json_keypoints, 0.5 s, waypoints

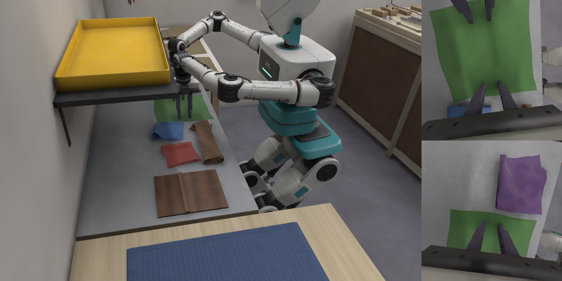R 474 -292 13, 0 0 -100, -100 2 0, 34. L 473 -112 14, 0 0 -100, -100 1 0, 36. Base. Camera 657 1172 756, -19 -80 -56, -97 22 1
{"right": {"points": [473.6, -291.8, 133.5, 500.8, -292.4, 13.6, 446.9, -291.5, 13.4]}, "left": {"points": [472.8, -111.8, 133.5, 444.9, -111.6, 13.5, 500.7, -112.3, 13.5]}, "base": [0.0, 0.0, 0.000]}

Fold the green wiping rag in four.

{"right": {"points": [474.7, -292.0, 132.5, 497.3, -292.4, 12.4, 450.5, -291.5, 12.6]}, "left": {"points": [473.7, -112.2, 131.5, 449.4, -111.8, 11.7, 496.2, -112.4, 11.4]}}
